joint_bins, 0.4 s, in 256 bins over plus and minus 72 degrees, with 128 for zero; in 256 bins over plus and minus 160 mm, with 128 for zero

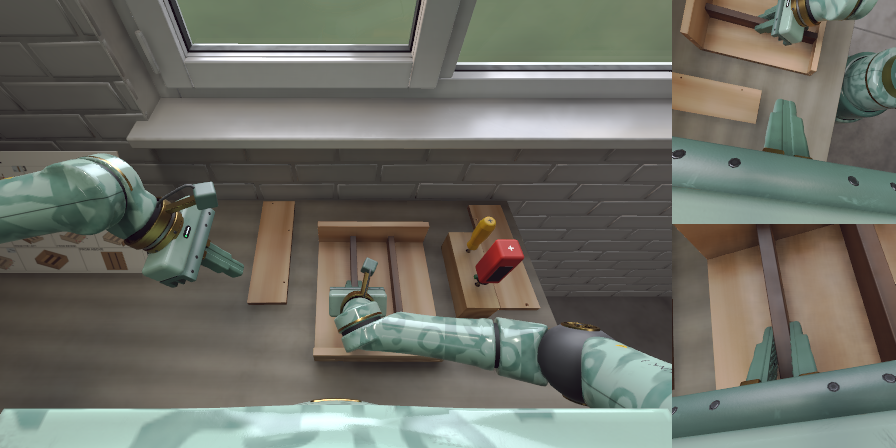R joints 32 17 -87 88 11 -84 -64, 401 -42 36, 67 0 -74, 0 -100 0, 14. L joints 67 65 -85 129 103 -66 -12, 330 161 265, 0 -50 -87, -100 0 0, 0. Torso joints 438. Base. Head 0 55. Camera 108 0 704, 57 0 -82, 0 -100 0

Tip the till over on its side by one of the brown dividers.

129 139 131 144 128 137 131 0 128 128 128 128 128 128 128 0 128 128 128 128 128 128
